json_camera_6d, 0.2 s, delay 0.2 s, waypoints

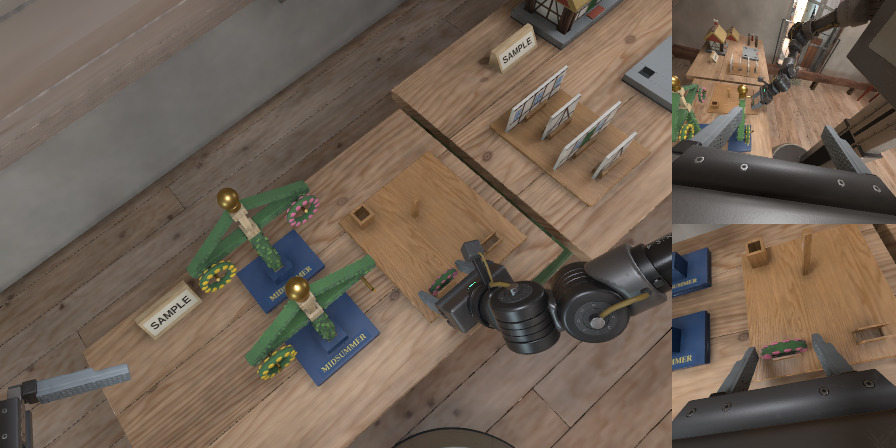R 186 100 826, -29 -10 95, 78 -61 17, 75. L -184 189 418, 91 -16 39, 36 78 -51, 110. Base. Camera 1594, -13 -41 -90
{"right": {"position": [0.186, 0.100, 0.826], "rotation": [-0.561, -0.787, -0.257, 0.775, -0.609, 0.170], "gripper": 0.075}, "left": {"position": [-0.184, 0.189, 0.418], "rotation": [0.220, -0.603, -0.767, 0.360, 0.781, -0.511], "gripper": 0.110}, "base": [0.000, 0.000, 0.000]}

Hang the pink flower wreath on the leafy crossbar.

{"right": {"position": [0.185, 0.098, 0.823], "rotation": [-0.565, -0.782, -0.262, 0.774, -0.613, 0.161], "gripper": 0.055}, "left": {"position": [-0.184, 0.189, 0.418], "rotation": [0.220, -0.603, -0.767, 0.360, 0.781, -0.511], "gripper": 0.110}, "base": [0.000, 0.000, 0.000]}
